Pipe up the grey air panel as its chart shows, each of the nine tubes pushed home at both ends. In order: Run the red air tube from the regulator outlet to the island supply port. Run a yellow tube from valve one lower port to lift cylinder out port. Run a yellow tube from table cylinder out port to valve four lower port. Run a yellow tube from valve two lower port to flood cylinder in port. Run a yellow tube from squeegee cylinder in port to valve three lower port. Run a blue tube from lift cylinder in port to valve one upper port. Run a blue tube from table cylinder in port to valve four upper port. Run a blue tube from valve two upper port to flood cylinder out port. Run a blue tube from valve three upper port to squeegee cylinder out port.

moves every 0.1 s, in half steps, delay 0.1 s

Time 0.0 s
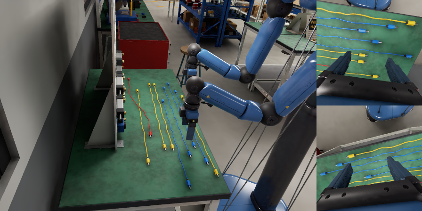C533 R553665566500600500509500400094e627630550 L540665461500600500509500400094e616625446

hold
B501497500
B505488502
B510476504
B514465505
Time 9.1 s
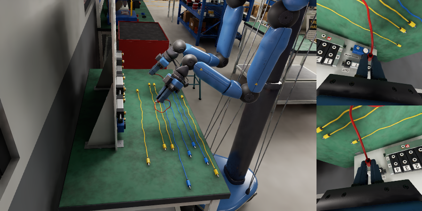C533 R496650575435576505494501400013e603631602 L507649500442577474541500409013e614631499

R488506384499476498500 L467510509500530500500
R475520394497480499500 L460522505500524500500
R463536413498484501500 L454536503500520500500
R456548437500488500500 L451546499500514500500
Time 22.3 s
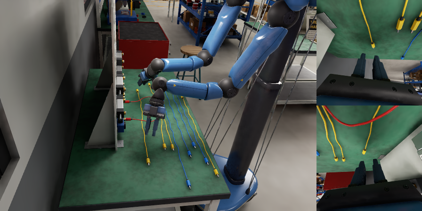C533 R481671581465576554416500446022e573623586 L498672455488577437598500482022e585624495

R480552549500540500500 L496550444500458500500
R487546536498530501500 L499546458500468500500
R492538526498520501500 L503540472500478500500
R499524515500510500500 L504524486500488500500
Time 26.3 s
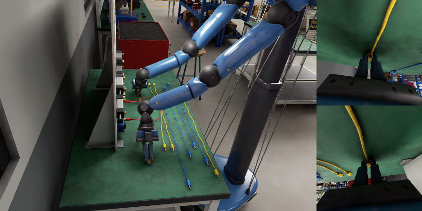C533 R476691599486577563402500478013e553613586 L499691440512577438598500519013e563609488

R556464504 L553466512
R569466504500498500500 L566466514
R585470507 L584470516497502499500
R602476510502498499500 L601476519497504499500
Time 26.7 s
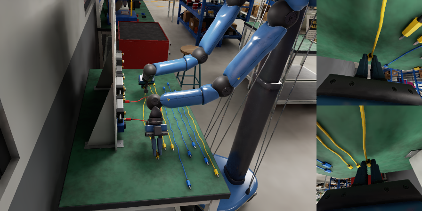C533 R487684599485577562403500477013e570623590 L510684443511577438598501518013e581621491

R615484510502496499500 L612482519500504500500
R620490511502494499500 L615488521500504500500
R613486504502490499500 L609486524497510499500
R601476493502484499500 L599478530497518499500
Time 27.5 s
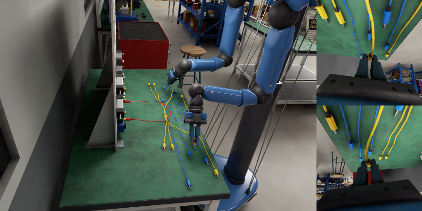C533 R529672597472577557410500456013e612631607 L550673455497577436600501496013e631631497

R482438426499452503500 L472442556500548500500
R470446417495450504500 L458448558500550500500
R460456412492450507500 L446454560500550500500
R453464410490452508500 L439462563500550500500
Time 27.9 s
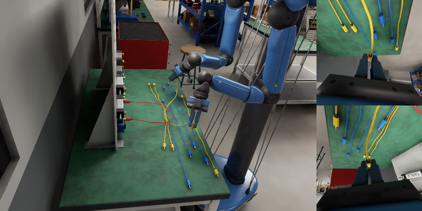C533 R526659581452577542431497428013e612631609 L545661467475577441592500462013e638630495

R450470407488452508500 L431468565500550500500
R445474405485452507500 L426472567500550500500
R438480403483452506500 L421476567500550500500
R433486402481452506500 L417480568503550501500
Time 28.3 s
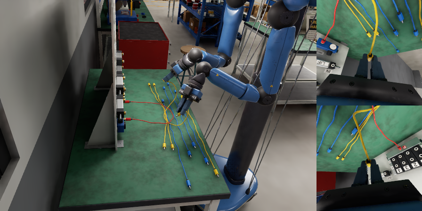C533 R516652561437576515462487408013e607631605 L530653482455576454571500430013e632631495

R425496403480454504500 L411484568503550501500
R418508407480458503500 L403488564500548500500
R414522419480464503500 L395492558500544500500
R412536433481470500500 L389498548502538499500
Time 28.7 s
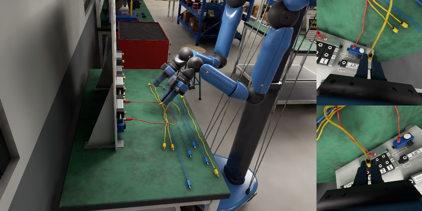C533 R500651539435574483495473404013e598631597 L510649496441577474540500408013e618631497

R415548448485478499500 L393506534503530501500
R423554465487486500500 L403510518501522502500
R438550479489492499500 L422512507500512500500
R457540491493496498500 L443512500500504500500
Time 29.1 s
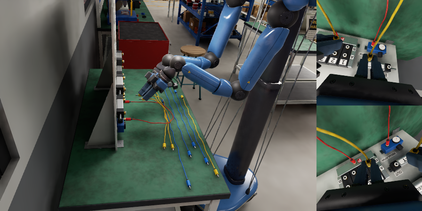C533 R481661527440571463512463408013e584628590 L487650504437577489517500402013e600629500

R476526498496500499500 L467508496501502502500
L489502497
hold
hold
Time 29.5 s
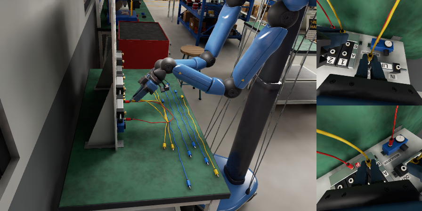C533 R475667525441570460513459410013e579626588 L478652504436576491515500401013e593627500

hold
hold
R498500501
R498502501
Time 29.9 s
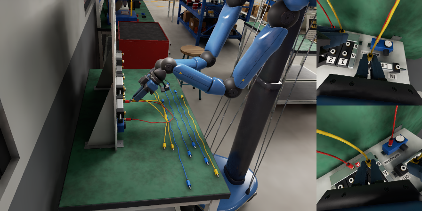C533 R475667525441570460513459410013e579626588 L478652504436576491515500401013e593627500

hold
hold
R497498499 L499500498
R491498497 L491500497499500498500
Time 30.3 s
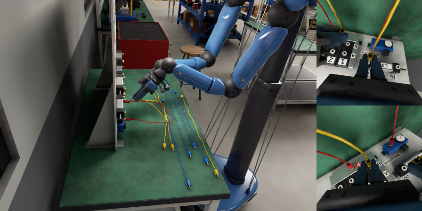C533 R475667525441570460513459410013e579626588 L478652504436576491515500401013e593627500

R484498495500498500500 L480500496
R479500494 L475502496
R480498496 L477502495
R480498498 L480498496
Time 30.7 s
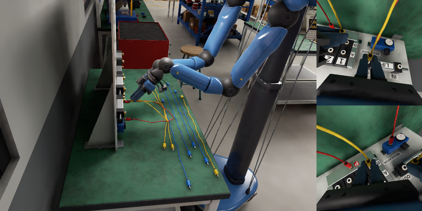C533 R471667524441570459514459410013e576625587 L475653503437577490515500401013e589625500

R482498498 L482498498
R480498496 L480498498
R474496498 L477498495
R472496499 L473498494
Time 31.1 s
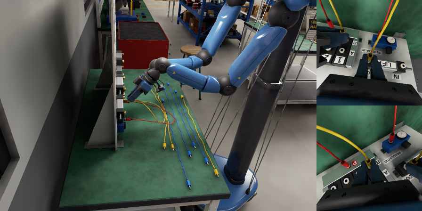C533 R468667523442571459514459410013e572623585 L471653503437577491515500401013e585624500

R472496499 L473500494
R472496499 L473500494
R472496499 L475500496
R477496499 L477500495
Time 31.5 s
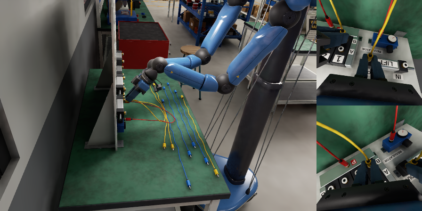C533 R466667523443571459514459410013e569621584 L469653502438578491515500401013e582622500

hold
hold
R487496500 L488500496
R496496501 L497500499
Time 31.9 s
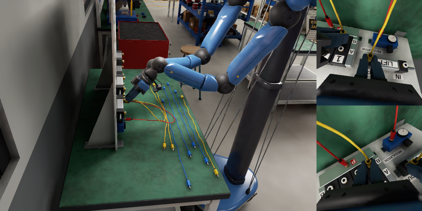C533 R466667523443571459514459410013e569621584 L469653502438578491514500401013e582622500

R501496504 L502500499
R503496503 L504498499
L504498499
R503496503501502502500
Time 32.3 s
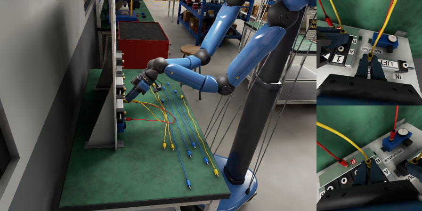C533 R466667523442570459514459410013e571622585 L469653502437577491514500401013e584623500

hold
hold
R503496503501500502510 L504498501500498500510
R503496503501500502509 L504498501500498500509
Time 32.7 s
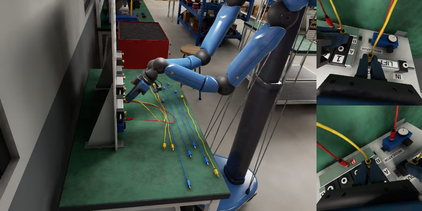C533 R466667523442570459514459410013e571623585 L469653502437577491515500401013e584623500

hold
R503496503500502500500
L504498501
hold
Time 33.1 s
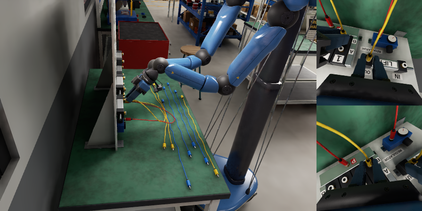C533 R466667523441570459514459410022e571623585 L469652502437577490515500401022e585623500

R512492504 L511494501
R530478513504500501500 L528482503
R553462525511500503500 L551472506
R574448532520500504500 L573468511
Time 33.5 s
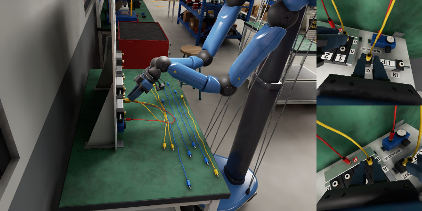C533 R470664526441571461514462409022e574624586 L474650503437577490515500401022e587624500

R584444537527500504500 L589476512
R582446538531502504500 L592488511500498500500
R570460546532510502500 L583500504500492500500
R556480561528522501500 L569514492500482500500
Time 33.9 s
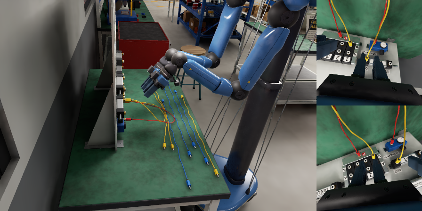C533 R488652534438575477513481403022e587629591 L493646505437577489517500401022e601629500

R541498579523532501500 L554524480500470500500
R529512594516542499500 L545530470499462498500
R519520599512550498500 L537534466499458498500
R513528601508554497500 L532536464500456500500
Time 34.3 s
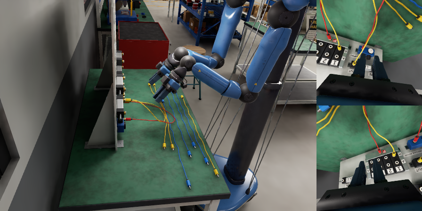C533 R496652552436577505487496401022e595630595 L504651500441577475540500408022e613631499

R506532599506554498500 L528538459500454500500
R501534597504552499500 L521536457500454500500
R498538596502554499500 L518538458500454500500
R496540596502554499500 L517538456499454498500
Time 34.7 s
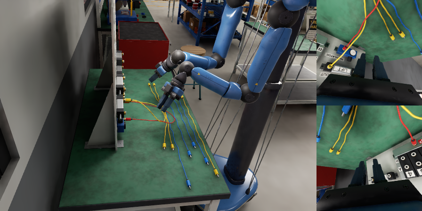C533 R497659574445577532449499414022e596631597 L510660491453577456569500428022e614631499

R496540594502552499500 L517540456499454498500
R496540594500552500500 L517542456500454500500
R495542592500552500500 L515544457500454500500
R497548592500552500500 L516548454500454500500
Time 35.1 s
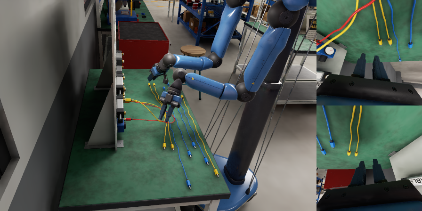C533 R496668595462577552419500441022e592630597 L514669482472577443590500456022e610631499

R496552588500550500500 L513552456498456501500
R495554580500546500500 L511554458500462500500
R496552565500538500500 L508550466500470500500
R498544543500528500500 L504542473500478500500
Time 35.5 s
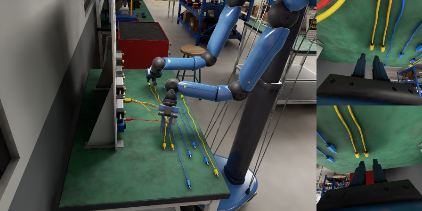C533 R495680614483577562403500474022e583628597 L517681472491577436599500486022e602629499

R498530524500516500500 L503528484500488500500
R499512511500506500500 L502510493
hold
L500498500500500500500
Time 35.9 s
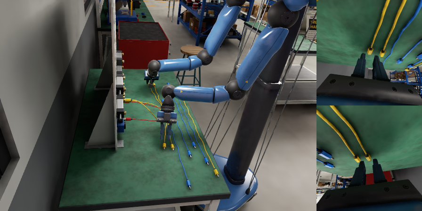C533 R494686619490577563401500485022e577627597 L517686469497577436600500494022e598628499

hold
hold
R501504504500488500500 L499514496
R504510511502478499500 L499526492
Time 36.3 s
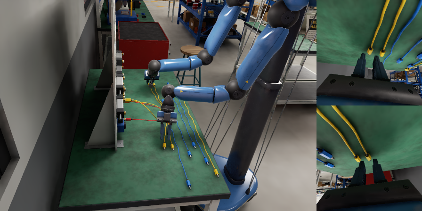C533 R494686619489577563401500483022e578627598 L517686469497576436600500495022e598628499

R503516514502484499500 L503526489
R498520513 L501520489
R496522512 L500514494
R497522509 L499508498
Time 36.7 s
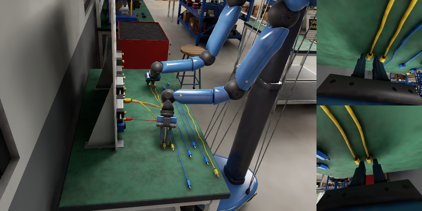C533 R495690622484576563403501474022e581628599 L517692467497576436600500495022e597628499

R498514507
R501506502
hold
R502500499
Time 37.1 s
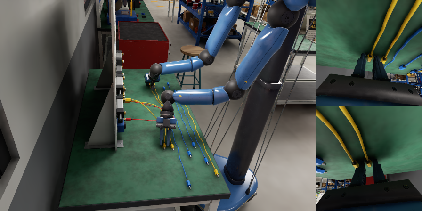C533 R494692623484576563403501474022e580628599 L517692467497576436600500495022e596628499

R500500500500498500478 L500500500502500499478
R500500500 L500500500
hold
hold
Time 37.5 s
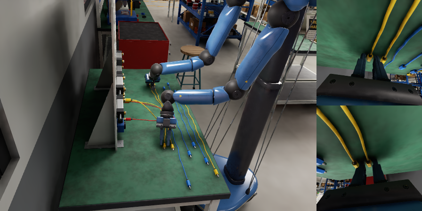C533 R494692623483576562404500473015e581628599 L517692467497577436600500494017e596628499

hold
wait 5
R503500501
hold
hold
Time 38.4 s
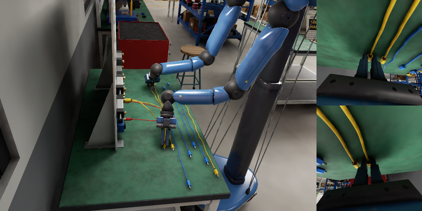C533 R494692623483576563404500473013e581628599 L517692467497577436600500495013e596628499

hold
R513480500 L514478504
R527460497 L531456511
R546452499 L556448515498502501500
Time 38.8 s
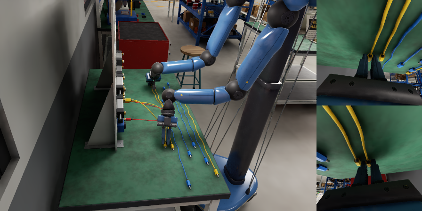C533 R496690623483576562404501473013e583628599 L519689467497577436600500494013e598628498

R566454503501498502500 L578452518498502501500
R584464506500496500500 L594466521500504500500
R595476506500494500500 L597480524500508500500
R585480503502488499500 L578478533499514498500
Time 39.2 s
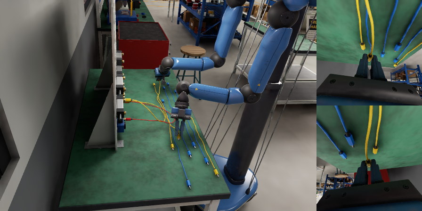C533 R512681623481577561404500471013e598631602 L536680472494577437600500491013e616631498

R568476496502482499500 L554468543499520498500
R547464489500476500500 L526454559499530498500
R527454480500468500500 L502440575500538500500
R508444472500462500500 L479434587501544502500
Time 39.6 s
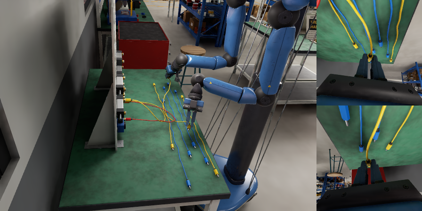C533 R525674622471576558410500456013e618631606 L546672483482577439596500472013e631631494

R492438465500458500500 L462436593501546504500
R478442459500454500500 L444444597504546505500
R466450455502454499500 L433454601507546508500
R456458449500454500500 L424462601510546509500
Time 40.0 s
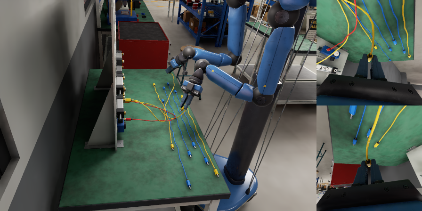C533 R524662615456576547427500432013e626629609 L538660501463577448584503445013e628631493

R450464445500454500500 L422468600510546509500
R447470444500454500500 L420474601512544511500
R442474441500454500500 L417480599514542510500
R435478439500454500500 L412486597516540509500
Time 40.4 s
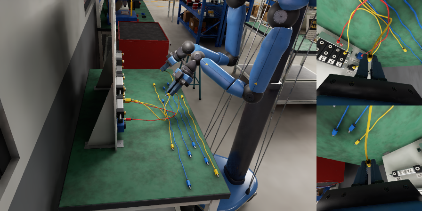C533 R512653601441576527459501409013e621630608 L519652526441576472557515419013e619631499

R430482437498454501500 L408492592515540508500
R420486436497456499500 L404502585517538507500
R411490437499458498500 L401512577517534507500
R407498443500462500500 L399526563517530507500
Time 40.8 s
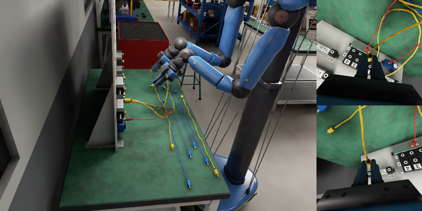C533 R495650587436577505492500400013e608631604 L499651545433574499531527409013e606630506

R406504451500468500500 L399540551516524505500
R414508463500478500500 L410550532514518504500
R424512475498488501500 L423552515511512503500
R440512484498494501500 L441544505509506501500
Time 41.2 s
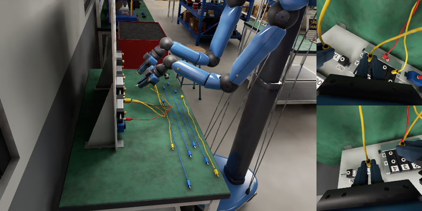C533 R475651577437577492513501401013e589630599 L478661554432571517515537408013e592625511

R459510491 L460532499507502502500
R480506498 L482518498
hold
hold
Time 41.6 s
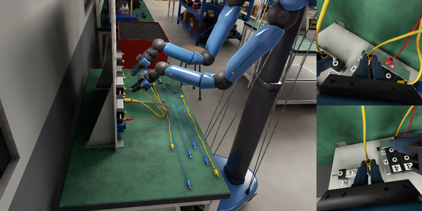C533 R467653575437577490515500401013e581628598 L470667554432570522513541410013e585622512

L500500500
hold
hold
R489500497 L489502497
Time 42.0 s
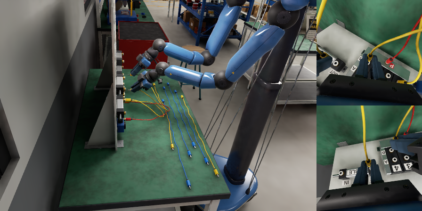C533 R468653575436577491515500401013e581628598 L470667554432570521513541410013e585622512

R480498496 L479502494
R477498495 L477500495499500498500
R478498497 L480500496
R480500498 L480498498
